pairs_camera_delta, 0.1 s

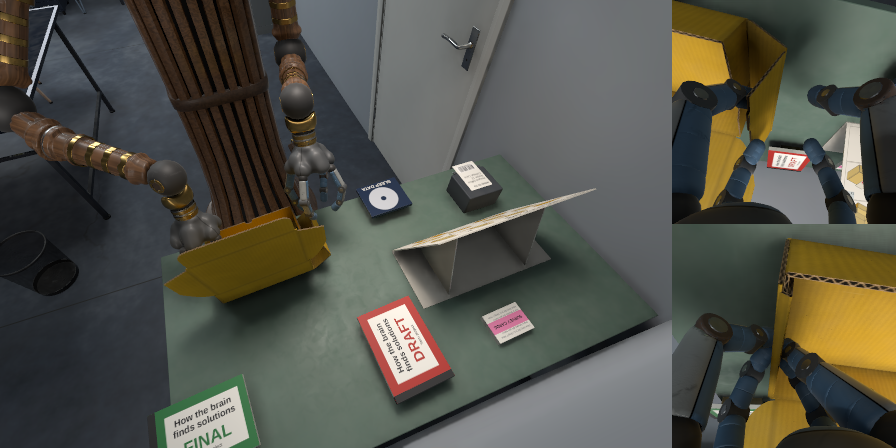R -334 120 908, 18 80 58, 93 6 -37, 14, tips 0 -24 174, 2 3 180, -8 10 174, -14 -14 172. L -50 -54 923, 15 84 52, 28 -54 80, 77, tips 0 48 179, 46 -2 178, -1 -49 179, -48 0 179. Base. Camera 849, -2 -58 -81

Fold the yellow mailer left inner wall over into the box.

R: position x=-2 y=+7 z=+4 rotation rx=+0.5 ry=+1.0 rz=+1.6 grip=-14 thumb thumb_x=+0 thumb_y=+18 thumb_z=-11 index index_x=-46 index_y=-3 index_z=-38 middle middle_x=+8 middle_y=-33 middle_z=-25 ring ring_x=+26 ring_y=+14 ring_z=-20 | L: position x=-11 y=-13 z=+24 rotation rx=+0.9 ry=-4.0 rz=-5.2 grip=+3 index index_x=-12 index_y=+9 index_z=-5 middle middle_x=+10 middle_y=-3 middle_z=+1 ring ring_x=+0 ring_y=+0 ring_z=+0 | base forward=+0 left=+0 turn_left=+0.0
